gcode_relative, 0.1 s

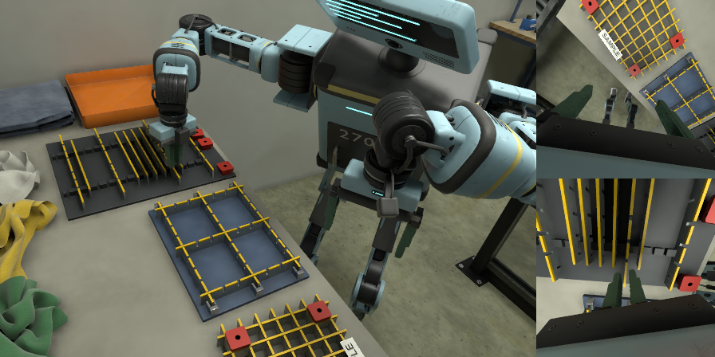R 326 -469 69, 1 -1 -100, -96 29 -1, 13. L 540 59 257, 0 0 -100, 0 -100 0, 110. Base. Camera 1065 76 730, -74 -28 -61, -42 90 10

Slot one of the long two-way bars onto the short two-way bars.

T1 G91 G1 X-12.7 Y-17.8 Z0.0 A-0.2 B0.0 C-3.7 S13.4
